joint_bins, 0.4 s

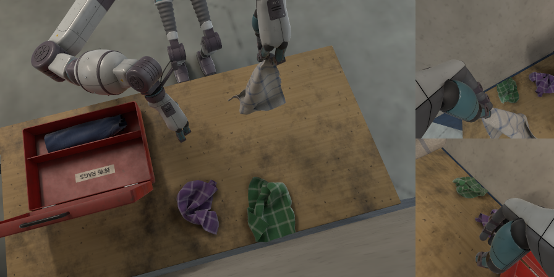R joints 112 52 -59 110 65 -84 38, 776 -209 983, 0 -1 -100, 97 25 0, 26, tips 21 35 153, 30 81 155, 5 81 155. L joints 149 24 -64 79 73 -106 49, 793 54 1338, 1 0 -100, -100 1 -1, 0, tips 20 -50 154, 30 -61 154, 5 -65 155. Torso joints 287. Base. Camera 1165 -187 2020, -29 6 -96, 30 95 -4

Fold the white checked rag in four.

127 132 130 130 131 129 127 55 128 128 128 128 128 128 128 128 128 117 130 126 147 124 131 142 0 128 128 128 128 128 128 128 128 128 129 128 128 128
